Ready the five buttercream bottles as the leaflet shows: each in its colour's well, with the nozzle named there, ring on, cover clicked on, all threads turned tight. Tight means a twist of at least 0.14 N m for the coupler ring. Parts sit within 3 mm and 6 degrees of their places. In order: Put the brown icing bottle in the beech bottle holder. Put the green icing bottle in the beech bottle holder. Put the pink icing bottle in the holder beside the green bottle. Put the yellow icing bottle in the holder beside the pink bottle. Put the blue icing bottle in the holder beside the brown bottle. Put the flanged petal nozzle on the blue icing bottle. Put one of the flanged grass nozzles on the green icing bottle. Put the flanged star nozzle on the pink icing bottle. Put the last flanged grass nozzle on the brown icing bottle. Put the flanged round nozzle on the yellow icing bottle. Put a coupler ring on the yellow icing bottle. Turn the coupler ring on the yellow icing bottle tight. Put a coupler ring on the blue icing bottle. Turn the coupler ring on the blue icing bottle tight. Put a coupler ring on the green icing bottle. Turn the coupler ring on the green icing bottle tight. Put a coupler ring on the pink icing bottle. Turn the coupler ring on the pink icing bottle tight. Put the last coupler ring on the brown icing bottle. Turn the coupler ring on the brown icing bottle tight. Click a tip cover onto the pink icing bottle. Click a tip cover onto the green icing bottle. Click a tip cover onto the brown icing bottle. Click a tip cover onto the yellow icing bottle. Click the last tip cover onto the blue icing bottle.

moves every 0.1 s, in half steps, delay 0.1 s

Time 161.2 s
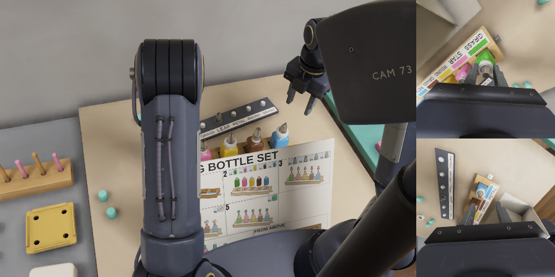C551 R569682428500600500573500431047e584580364 L487710408500600500411500545034e490592356

L499500497500500500490
hold
hold
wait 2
L499500497500546500500
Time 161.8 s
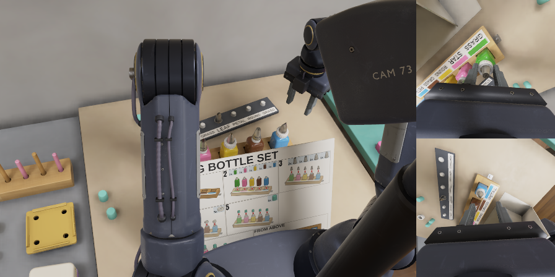C551 R569682428500600500573500431047e584580364 L487710408500600500411500545034e490592356

L499500497500592500500
L498500499500614500500e450506500
L498500499500618500500
L498500499500618500500
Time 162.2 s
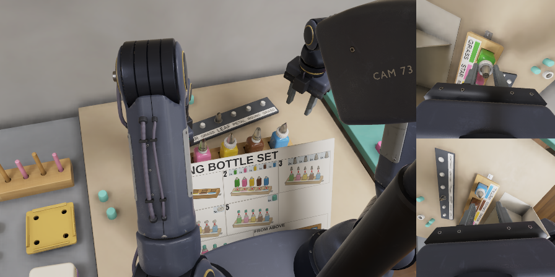C551 R569682428500600500573500431047e584580364 L487710408500600500463500593034e481593356

L498500499500616500500
L498500499500616500500
L498500499500616500500
L498500499500616500500
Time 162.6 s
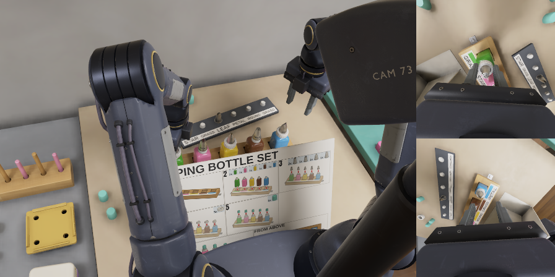C551 R569682428500600500573500431047e584580364 L487710408500600500553500585034e473595355

L498500499500616500500e454518500
L498500499500616500500
L498500499500618500500
L499500497500616500500
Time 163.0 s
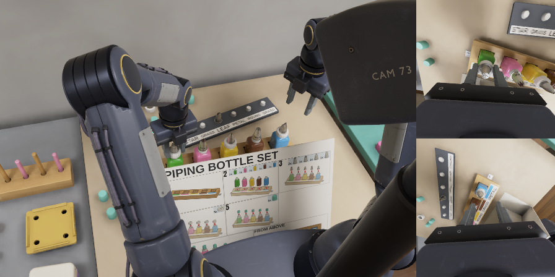C551 R569682428500600500573500431047e584580364 L487710408501600500596499528034e464598355

L501500498502616501500
L501500498502616501500
L500500500500618500500
L498500499500616500500
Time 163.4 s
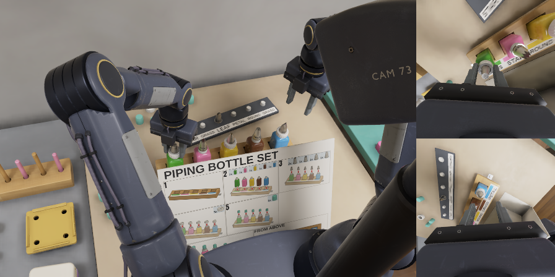C551 R569682428500600500573500431047e584580364 L487710408501600500585499448034e457602355

L498500499502618501500e467526503
L501500498502616501500
L501500498502618501500
L501500498502614501500
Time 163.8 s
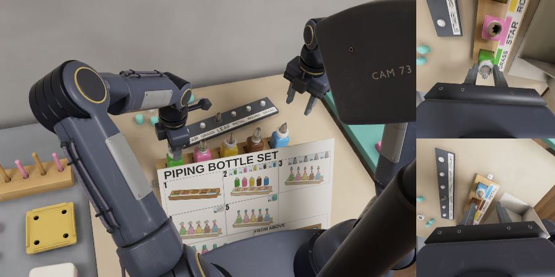C551 R569682428500600500573500431047e584580364 L487710408501600499518499402034e451607355

L501500498502616501500
L501500498500618500500e474530502
L501500498500618500500
L501500498500616500500
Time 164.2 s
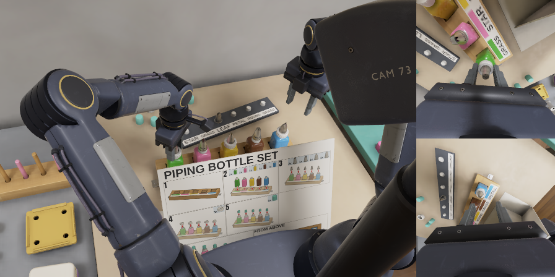C551 R569682428500600500573500431047e585580364 L487711408500600499439500421034e446612355

L501500498500608500510
L499500497500570500500
hold
hold
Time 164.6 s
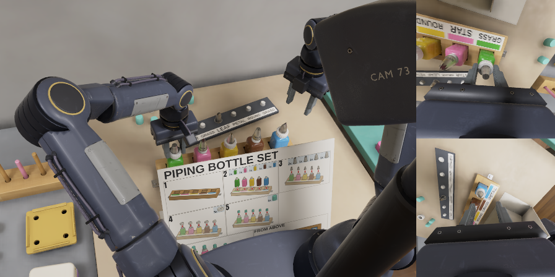C551 R569682428500600500573500431047e585580364 L487711408500600500408500462035e443615355

hold
hold
L501498498500492500500
L501498498500454500500e504496502
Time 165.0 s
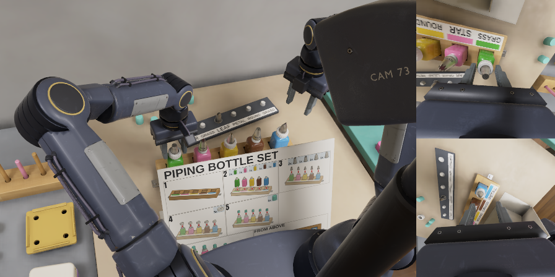C551 R569682428500600500573500431047e585580364 L487711408500600499409500459044e443615355

L501498498502412501500
L501498498502388501500
L501498498500384500500
L501498498500382500500
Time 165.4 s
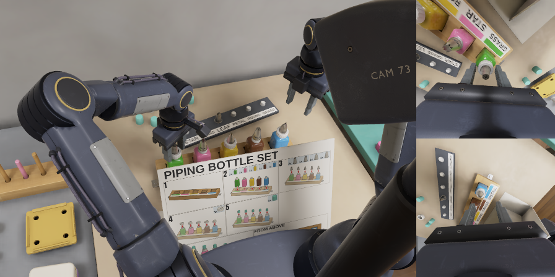C551 R569682428500600500573500431047e584580364 L487711408500600500466500406044e447610355

L501500498500382500500e523482503
L501498498500382500500
L501498498500382500500
L501498498500382500500
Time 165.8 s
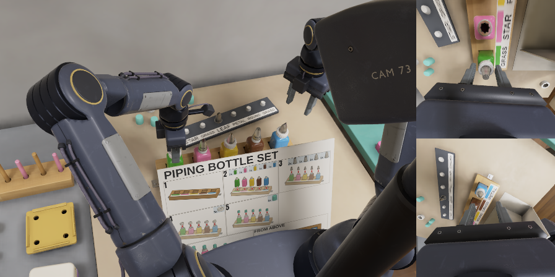C551 R569682428500600500573500431047e584580364 L487711408500600500538500408044e452606355

L501498498500384500500
L501498498500384500500
L501498498500382500500e529484502
L501500498500384500500
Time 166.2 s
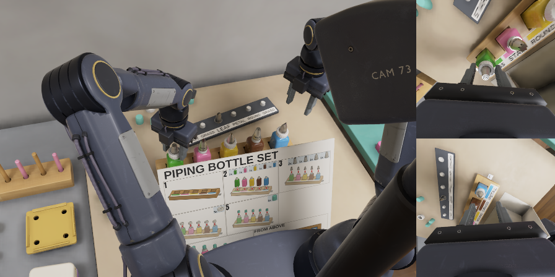C551 R569682428500600500573500431047e584580364 L487711408500600500594500467044e459601355

L499500497500386500500
L499498497500386500500
L501498498500384500500
L501498498500382500500
